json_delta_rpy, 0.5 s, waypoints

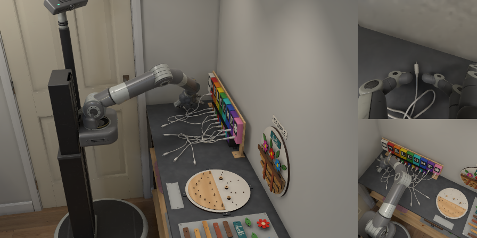R 615 422 883, -5 60 -80, 97 22 10, 21, tips 0 -23 158, 30 122 159, 0 21 160, -30 124 158. Base. Camera 215 -1890 2144, 13 85 -50, 99 -16 -1

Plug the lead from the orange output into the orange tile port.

{"arm": {"position": {"x": 1.6, "y": 9.9, "z": -26.0}, "rotation": {"roll": 0.0, "pitch": 0.0, "yaw": 4.2}, "thumb": {"thumb_x": 0.0, "thumb_y": -0.9, "thumb_z": 0.0}, "index": {"index_x": 0.0, "index_y": 2.9, "index_z": -2.8}, "middle": {"middle_x": 0.0, "middle_y": 0.1, "middle_z": 0.1}, "ring": {"ring_x": 0.0, "ring_y": 1.1, "ring_z": -0.6}}, "base": {"forward": 0.1, "left": 0.0, "turn_left": 0.0}}
